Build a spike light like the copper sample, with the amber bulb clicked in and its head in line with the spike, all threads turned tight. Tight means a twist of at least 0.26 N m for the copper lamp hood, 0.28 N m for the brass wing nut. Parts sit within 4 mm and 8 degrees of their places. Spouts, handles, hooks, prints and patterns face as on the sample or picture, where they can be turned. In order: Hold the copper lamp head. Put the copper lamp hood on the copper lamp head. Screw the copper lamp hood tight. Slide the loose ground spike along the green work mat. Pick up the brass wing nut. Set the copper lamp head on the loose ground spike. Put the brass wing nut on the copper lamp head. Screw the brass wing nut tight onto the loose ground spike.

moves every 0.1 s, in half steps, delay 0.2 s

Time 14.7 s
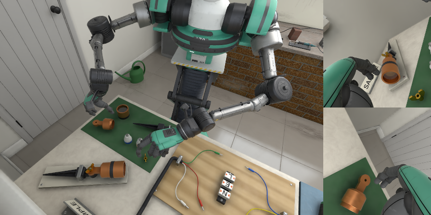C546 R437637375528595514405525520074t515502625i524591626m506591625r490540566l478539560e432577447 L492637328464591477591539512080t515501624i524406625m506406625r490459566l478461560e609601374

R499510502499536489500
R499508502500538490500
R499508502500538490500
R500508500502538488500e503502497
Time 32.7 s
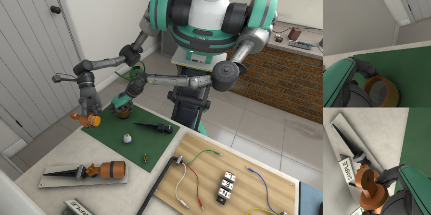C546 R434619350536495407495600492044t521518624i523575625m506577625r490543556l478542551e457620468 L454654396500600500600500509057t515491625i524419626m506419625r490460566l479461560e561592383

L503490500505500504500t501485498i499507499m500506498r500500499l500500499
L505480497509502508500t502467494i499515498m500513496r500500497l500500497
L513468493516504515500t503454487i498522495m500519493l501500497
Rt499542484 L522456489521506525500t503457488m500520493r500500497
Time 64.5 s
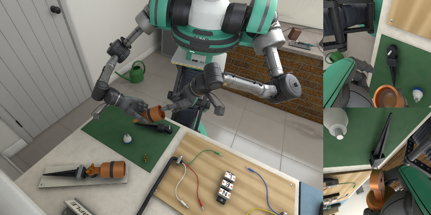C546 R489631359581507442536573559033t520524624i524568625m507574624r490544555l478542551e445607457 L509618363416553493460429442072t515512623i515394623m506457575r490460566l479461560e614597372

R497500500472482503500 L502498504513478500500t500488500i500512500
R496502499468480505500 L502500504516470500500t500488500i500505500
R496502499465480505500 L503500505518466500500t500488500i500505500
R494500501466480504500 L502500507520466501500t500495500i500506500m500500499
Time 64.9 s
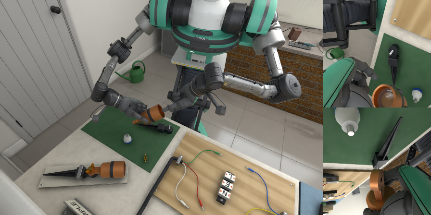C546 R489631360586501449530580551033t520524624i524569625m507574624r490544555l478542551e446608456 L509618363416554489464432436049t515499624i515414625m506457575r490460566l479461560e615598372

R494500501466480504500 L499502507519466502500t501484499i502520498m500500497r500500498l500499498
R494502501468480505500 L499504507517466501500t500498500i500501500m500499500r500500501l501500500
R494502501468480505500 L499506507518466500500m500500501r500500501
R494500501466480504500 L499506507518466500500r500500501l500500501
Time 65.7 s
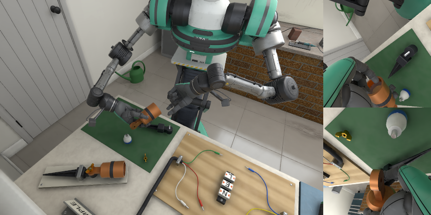C546 R486631361597488480515598512033t520524624i524569625m507575624r490544555l478542551e448609452 L509619365429560465504453412033t515487624i515420625m506457574r490460566l479461560e618603377

R493500502468480505500 L495508506519466502500
R493500502468482505500 L495508506517466501500
R492500504466482504500 L494508508516466503500
R491500505466480504500 L494510508516466503500
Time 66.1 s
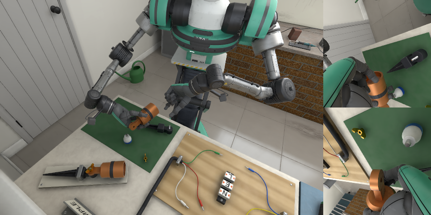C546 R485632362599488499512599489033t520524624i524569625m507575624r490544555l478542551e449609450 L509621366438565456527466410033t515487624i515420625m506457574r490460566l478461560e619606379

R491500505466480504500 L492510507517466501500
R492498504466480504500 L492512507517466501500
R492498504466480504500 L492512507516464503500
R491500505466480504500 L494512508516464503500
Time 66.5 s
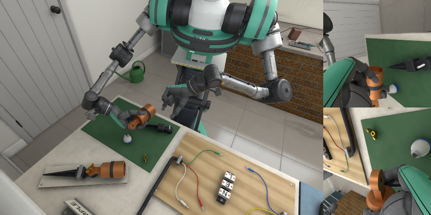C546 R483632363598492516513593466033t520524624i524569625m507575624r490544555l478542551e450609448 L508624367450571451550477417033t515487624i515420625m506457574r490460566l478461560e618610382

R492500507468480505500 L494512508516466503500
R489498507468480505500 L492512507516466503500
R489498507466480504500 L492512507516466503500
R489498507466480504500 L491512508516466503500
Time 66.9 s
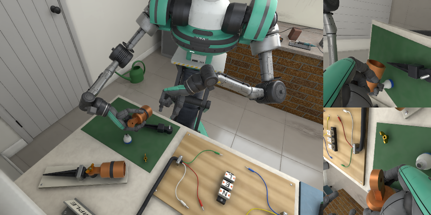C546 R481633365595501531517583446033t520524624i524569625m507575624r490544555l478542551e450608446 L506627368462577448571488430033t515487624i515420625m506457574r490460566l478461560e617614386

R489498507466480504500 L492514507516464503500
R488498508466480504500 L491514505514464501500
R490500510466480504500 L492514507514464501500
R490500510466478504500 L492512507514464501500
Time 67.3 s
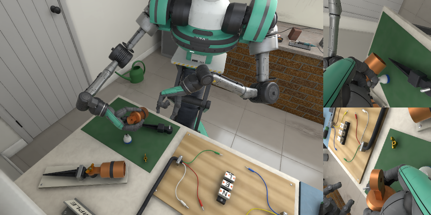C546 R478633367589513544525567430033t520523624i524569625m507574624r490544555l478542551e450607445 L505630369474583450587497450033t515487624i515420625m506457574r490460566l478461560e614618390

R488498511468478502500 L492512507513464503500
R487498510468480502500 L492514504513466503500
R487498510466480504500 L492514504513466503500
R488498511466480504500 L493512505513464503500
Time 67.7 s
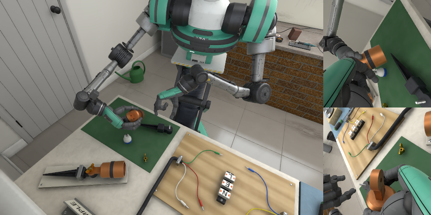C546 R475634369581527552536549420033t520523624i524569625m507574624r490544555l478542551e450607444 L504633371486588454597502475033t515487624i515420625m506457574r490460566l478461560e609622396

R487498513466480504500 L493510505513464503500
R487498513468480502500 L495510503513464503500e478510521
R488498511468478502500 L494510501510462503500e486500499
R488498511466478504500 L496512502510462503500e492492481
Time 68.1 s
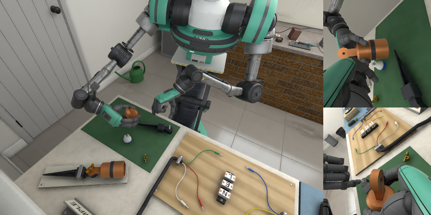C546 R472634372572542555547529417033t520523624i524569625m507574624r490544555l478542551e449607445 L503636372496592461600506502033t515487624i515420625m506457574r490460566l478461560e604626401

R488498511466480504500 L497510500512464502500e491486472
R487500513468480502500 L497508500512464502500e484490485
R489498514468480502500 L496508502510462503500e478500505
R489498514466480504500 L496508502509462502500
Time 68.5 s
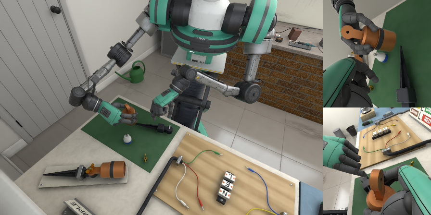C546 R469635374562557553559510420033t520523624i524569625m507574624r490544555l478542551e449606446 L502638372503595470595506530033t515487624i515420625m506457574r490460566l478461560e601624399

R490498512466478504500 L496508502509464502500
R488500511468478502500 L497508500509462502500
R488500511468480502500 L498508499507462501500
R490498512468480502500 L498506499504462501500
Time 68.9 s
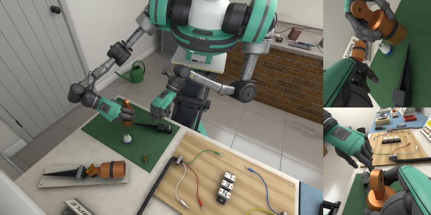C546 R466635377553571546571492430033t520523624i524569625m507574624r490544555l478542551e448606448 L501640373509597479583504555033t515487624i515420625m506457574r490460566l478461560e596625401

R491498514468478502500 L499506502504462501500
R491498511466478504500e490496515 L499504502504462501500
R491498511466480504500 L500504500503462500500e471492497
R491500511468480502500 L498502499501462498500e475484477
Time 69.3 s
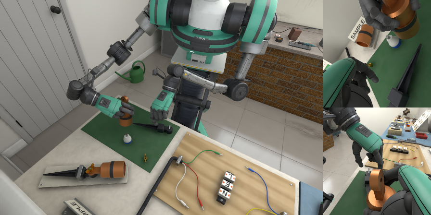C546 R464636379546582535581478446033t520523624i524569625m507574624r490544555l478542551e447607450 L501642373513598487564501577033t515487624i515420625m506457574r490460566l478461560e589626406

R491500511468480502500e488494518 L498502499500462497500e474478469
R491500511468478502500t495536485i499489497m499479491e484488520 L498502499500462497500e472476467
R491498511468478502500 L498500499498462496500e468472469
R495498509475484503500 L500500500498470496500e475476477
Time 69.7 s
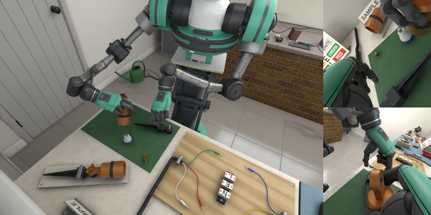C546 R462636380539590520589469466033t520523624i524569625m507574624r490544555l478542551e445606454 L501643373517598493540500592033t515487624i515420625m506457574r490460566l478461560e583624403

R496500505487492500500
L503498500500496500500
R503498500500500500500
L500498500
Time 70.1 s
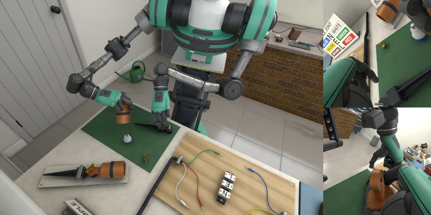C546 R460636382537593508592465483033t520523624i524568625m507574624r490544555l478542551e443605457 L501643373520598496520500598033t515487624i515420625m506457574r490460566l478461560e579619399

R500498500
hold
R499498502497498500500 L500502500
R498498506486492501500 L501512498e506496489
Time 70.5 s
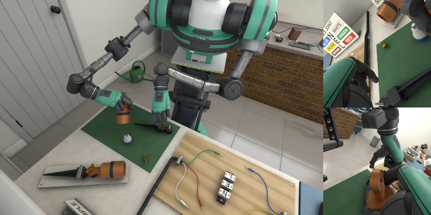C546 R460636382537593508592465483033t520523624i524568625m507574624r490544555l478542551e443605457 L501643373520598496520500598033t515487624i515420625m506457574r490460566l478461560e578619399

R495500509475484503500 L504526498e511494483
R492500509468480502500 L504544498e512500492
R492500509468478502500 L503558497t500497500i500503500
R492500509468478502500 L501552498t500491499i500507499m500500499r500500499l500500499
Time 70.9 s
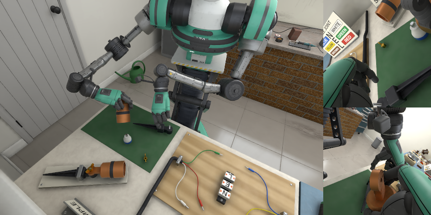C546 R460636382536593501593465492033t520523624i524568625m507574624r490544555l478542551e443605458 L501646373520598496520500598033t515487624i515420625m506457574r490460566l478461560e580618397

R495500509469480503500e492494519 L501536498498500499500t500497500i500502500m499500500r500500499l501500500
R498500506480488502500e491492514 L503518500t500492499i500508499m500500499l501500499
L502504501500500500500t500502500i500498500m500500501r500500501l500500501
hold
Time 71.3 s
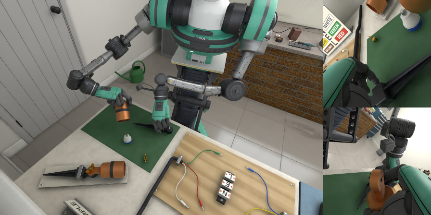C546 R458637383535592484593467515033t520523624i524568625m507574624r490544555l478542551e442605462 L501656372521598496520500598025t515481624i515425625m506457574r490460566l479461559e581620398

Lm500500501
L500500500t500498500i500502500
Lt500495500i500504500
hold
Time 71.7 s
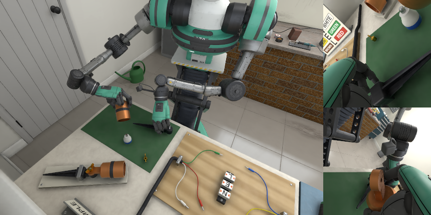C546 R458637384535592482593468518033t520523624i524568625m507574624r490544555l478542551e442604462 L501657372521598496520500598027t515482624i515424625m506457575r490460566l478461560e582620398

Lt500496500i500503500
Lt500497500i500503500
Lt500502500i500503500
Li500503500
Rt496536485i498490497 Li500503500
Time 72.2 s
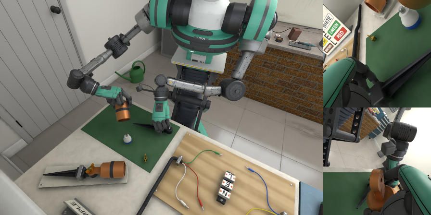C546 R458637384535592482593468518033t520523624i524568625m507574624r490544555l478542551e442604462 L501657372521598496520500598019t515477624i515428625m506457575r490460567l478461560e582620398

L500498500502502501500t500493499i500505499m500500499r500500499l501500499
L499494502502506501500t502476494i503520494m500500497r500500497l501500497
L496490505500512500500t504463487i505533486
L491488511498524499500t504461484i506538482m500500497r500500497l501500497
L486486517500532500500t504461483i506539481m500500497r500500497l500500497
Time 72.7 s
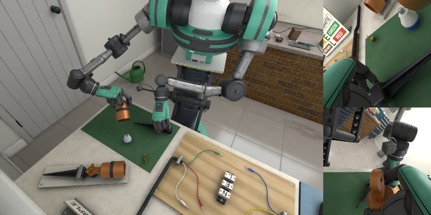C546 R458637384535592482593468518033t520524624i524568625m507574624r490544555l478542551e442604462 L501657372520598496522499598016t515476624i516432625m506457573r490460565l479461559e582620398

L480488525500536500500m500500497r500500497
L475492531500538500500m500500497r500500497l500500498
L468496536500538500500m500500497r500500497l500499498
L466500539502536501500e496494492
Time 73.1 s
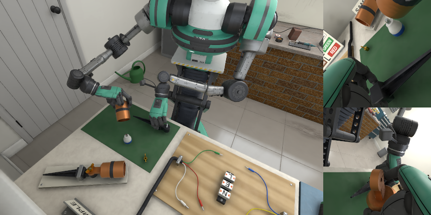C546 R458637384535592482593468518033t520524624i524568625m507574624r490544555l478542551e442604462 L498654376519598491542500591015t515474624i515432625m506457569r490460561l479461555e584620396

L467504538502536501500m500500497r500499498l500499498
L472508531500536500500
L479512526500538500500
L485514521500536500500m500499498r499499498l500499499
